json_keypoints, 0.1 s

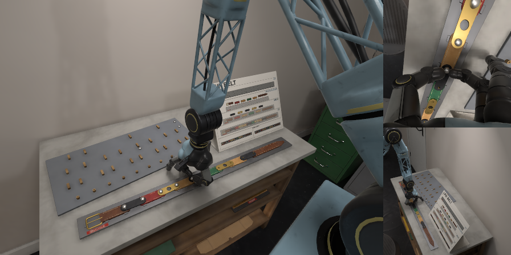R 518 -77 22, 8 0 -100, 99 9 8, 7, tips 0 -17 157, 30 95 176, 0 14 159, -30 94 177. Camera 161 298 633, 57 -57 -59, -67 -74 6
{"arm": {"points": [508.6, -77.7, 142.1, 504.9, -78.6, 21.4, 531.5, -76.3, 23.5], "thumb": [0.0, -16.5, 156.5], "index": [30.3, 95.4, 175.8], "middle": [0.0, 13.5, 158.6], "ring": [-30.3, 94.5, 176.6]}}

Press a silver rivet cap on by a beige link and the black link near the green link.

{"arm": {"points": [509.3, -78.5, 138.0, 508.9, -79.1, 17.6, 528.8, -77.3, 19.2], "thumb": [0.0, -11.7, 155.6], "index": [30.3, 95.1, 176.0], "middle": [0.0, 7.8, 156.7], "ring": [-30.3, 94.4, 176.6]}}
